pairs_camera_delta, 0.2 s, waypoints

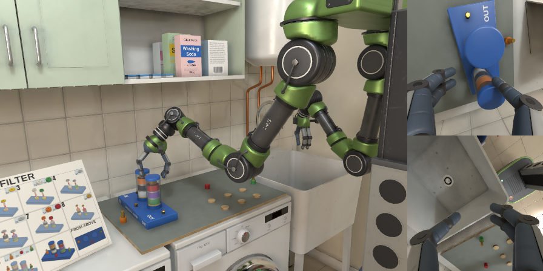R 474 42 1460, 3 98 21, 14 20 -97, 52, tips 0 -35 145, 12 34 147, -12 34 146. L -201 149 1192, -12 98 16, -94 -6 -33, 64, tips 0 39 145, 12 -43 147, -12 -42 146. Base. Camera 546, -3 -98 -21

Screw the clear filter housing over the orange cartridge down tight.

R: position x=-2 y=+0 z=+0 rotation rx=+0.1 ry=+0.0 rz=-0.2 grip=-1 thumb thumb_x=+0 thumb_y=+0 thumb_z=+0 index index_x=+0 index_y=+1 index_z=+0 middle middle_x=+0 middle_y=+0 middle_z=+0 | L: position x=-45 y=-12 z=+21 rotation rx=+3.2 ry=-7.5 rz=-9.8 grip=+8 thumb thumb_x=+0 thumb_y=+8 thumb_z=+1 index index_x=+0 index_y=+0 index_z=+0 middle middle_x=+0 middle_y=-1 middle_z=+0 | base forward=+0 left=+0 turn_left=+0.0
